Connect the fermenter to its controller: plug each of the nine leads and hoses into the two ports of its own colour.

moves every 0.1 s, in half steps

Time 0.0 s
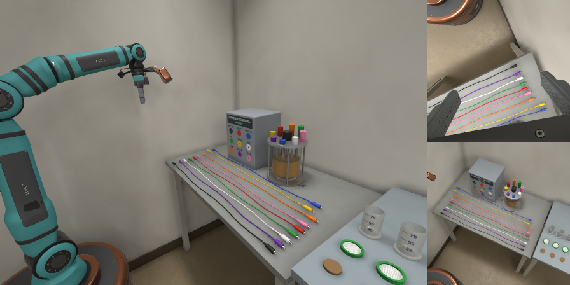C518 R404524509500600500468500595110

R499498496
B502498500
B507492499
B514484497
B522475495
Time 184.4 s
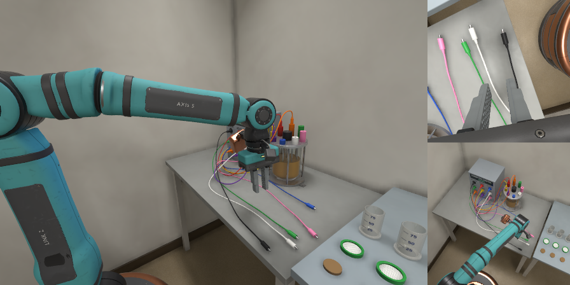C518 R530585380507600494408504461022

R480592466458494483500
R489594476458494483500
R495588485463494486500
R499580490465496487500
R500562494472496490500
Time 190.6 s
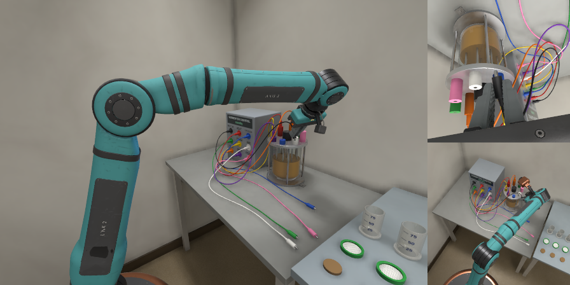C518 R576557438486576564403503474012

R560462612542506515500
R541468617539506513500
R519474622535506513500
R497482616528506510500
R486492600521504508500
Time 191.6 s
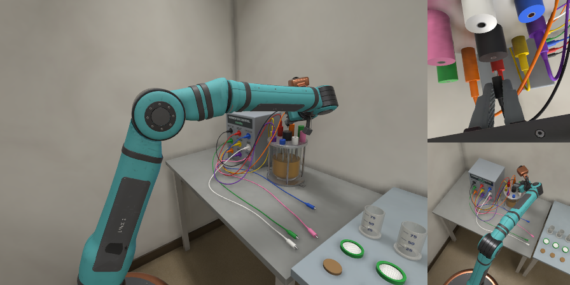C518 R581554472482550585402500479012

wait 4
R497496497
hold
hold
hold
R499504498502500501500
R499510498
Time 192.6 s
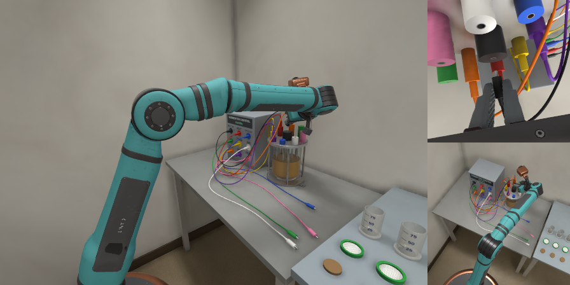C518 R581554472482550585402500479012

R499516498
R498514499
R498514499
R498514499
R498514499500502500500
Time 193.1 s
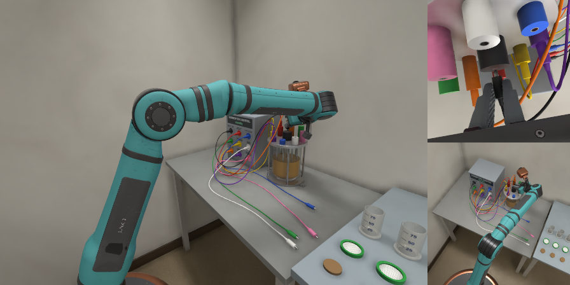C518 R581558472482550585402500479012

R498514499498506499500
R499516498498514499500
R499516498496522499500
R499518498496528499500
R499514498494528500500
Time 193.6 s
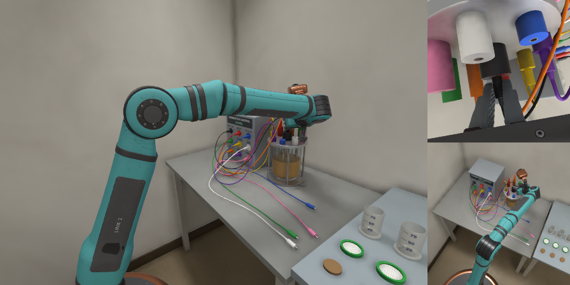C518 R581561472490550586401500489012

R499514498496520499500
hold
hold
hold
R500518500494492502500
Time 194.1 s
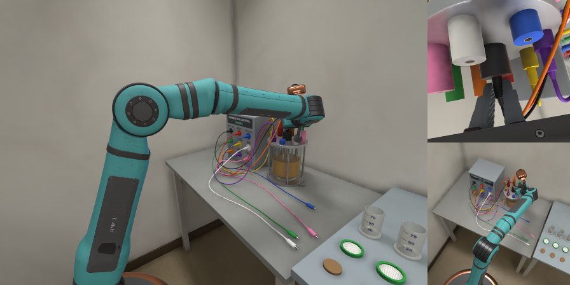C518 R581561472500550587400500499012

R500522500492482500500
R500524500492472500500
R500524500494470500500
R500524500494476500500
R500522500494484500500
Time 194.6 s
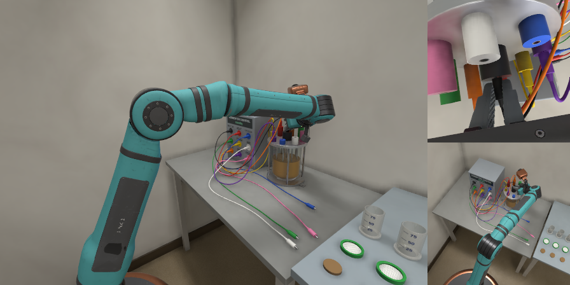C518 R581561472485550585402500482012

R500512500496492499500
R500504500498498499500
R499496498500500500500
R499490498502500499500
R499488498
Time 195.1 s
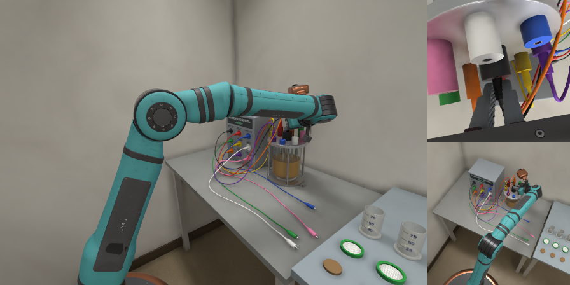C518 R581561472481550584402499478012

hold
hold
R499494498
R499498498504502499510
R499500498
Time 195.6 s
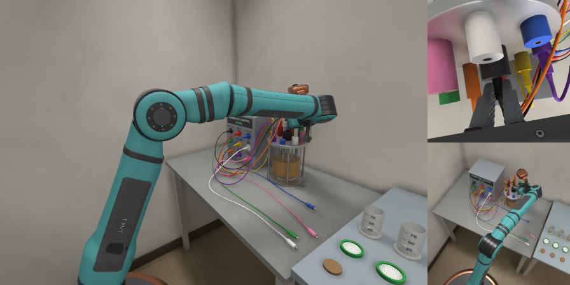C518 R581561472482550585402500479021

hold
R499498498500500500500
hold
hold
hold
R502492479
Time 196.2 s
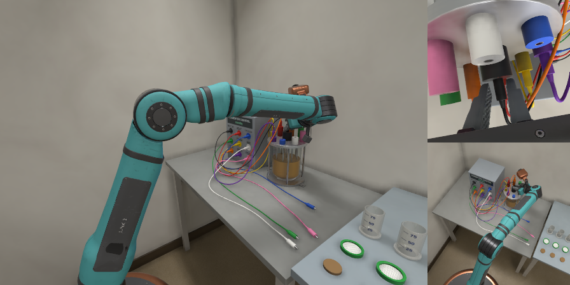C518 R581562472482550585402500479022

R507486458500500500507
R509480433498500499500
R507480419495498497500
R500486402488496493500
R493492390480492489500
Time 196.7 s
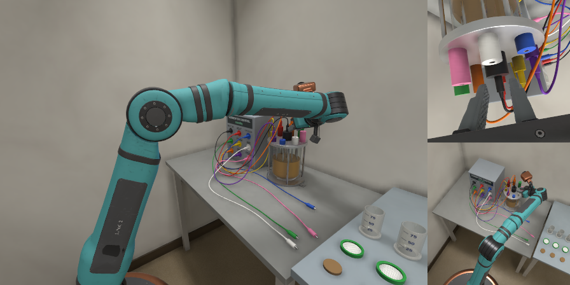C518 R583559460482551584402501479029

R486502389472490483500
R484510396467488480500
R485520415463488480500
R487524433463488480500
R489528449460488478500
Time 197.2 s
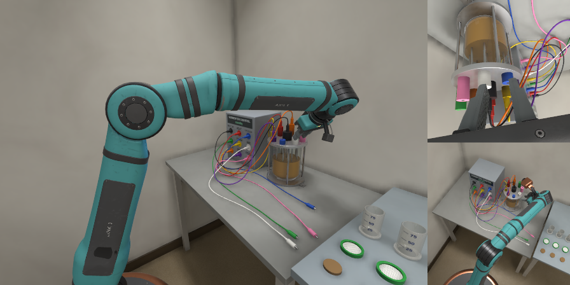C518 R580562437484573566405508469029

R489528455462488478500
R489528457462486478500
R489528457463488480500
R491528457461488480500
R491528457462488478500
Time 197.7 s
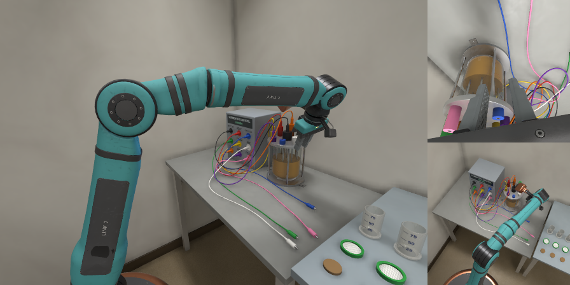C518 R578569427492591541410512457029

R493532460462488478500
R494540464462488478500
R497548470463488480500
R498552473463488480500
R501556477463488480500
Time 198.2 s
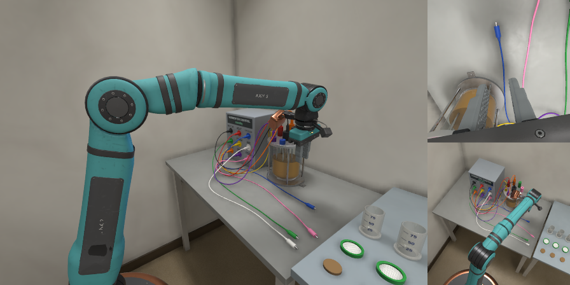C518 R577579419506599513417512445029

R501562481462488478500
R504570486462486478500
R505576490465488479500
R509582495465488479500
R510584499465488479500
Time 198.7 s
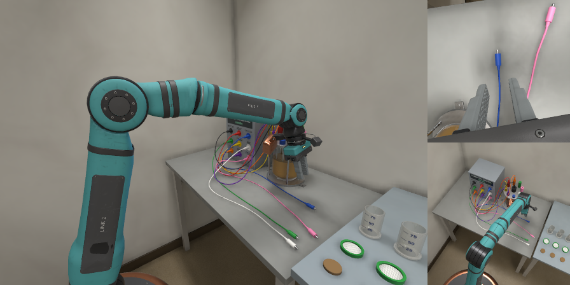C518 R578595416522596485425507435029

R509578502467488480500
R507568502470490484500
R504554501477492486500
R504542501483494491500
R501524498
